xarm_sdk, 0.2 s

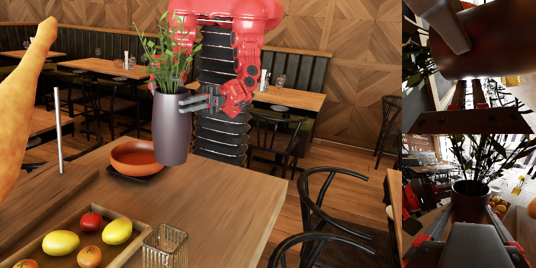R 752 153 279, 75 61 -27, 63 -78 -1, 74. L 819 237 282, 96 -27 -1, 2 9 -100, 11. Camera 1534 625 533, -84 -39 -38, -44 90 6
right.set_servo_cartesian([752.1, 152.6, 278.7, -178.8, -74.5, 37.9])
right.set_gripper_position(788)
left.set_servo_cartesian([819.2, 236.8, 282.1, -90.5, 5.3, -105.9])
left.set_gripper_position(112)

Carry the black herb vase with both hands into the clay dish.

right.set_servo_cartesian([745.9, 148.2, 284.1, -179.6, -75.0, 41.8])
right.set_gripper_position(744)
left.set_servo_cartesian([814.7, 203.4, 285.3, -89.9, 5.4, -108.0])
left.set_gripper_position(124)
